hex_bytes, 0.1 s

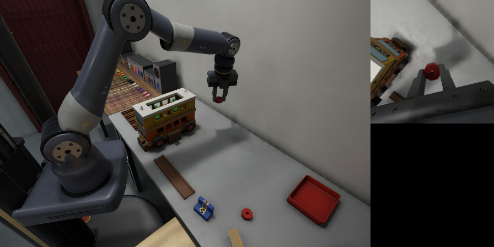R 138 393 675, -1 99 12, 100 0 7, 31. Base. Camera 594, -1 62 79, 100 2 0

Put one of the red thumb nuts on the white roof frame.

8A1704794815810724CE6800800800
